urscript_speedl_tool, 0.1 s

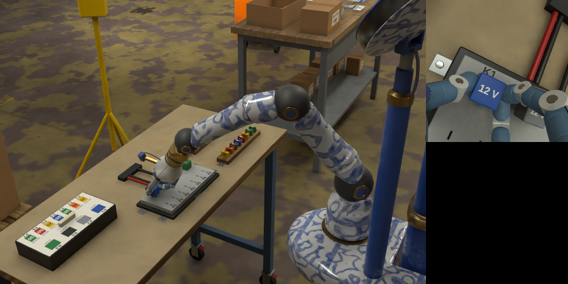R -217 969 1390, -47 84 29, 54 1 84, 16, tips 0 -29 145, 5 8 143, -4 8 142. Base. Camera 1023, -2 50 86, 100 3 0

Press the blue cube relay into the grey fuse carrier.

speedl(in_tool([0.000, 0.000, 0.000, 0.00, 0.00, 0.00]), a=5)
rq_move(186)
set_thumb([0.000, 0.000, 0.000])
set_index([0.000, 0.000, 0.000])
set_middle([0.000, 0.000, 0.000])
set_base([0.000, 0.000, 0.00])
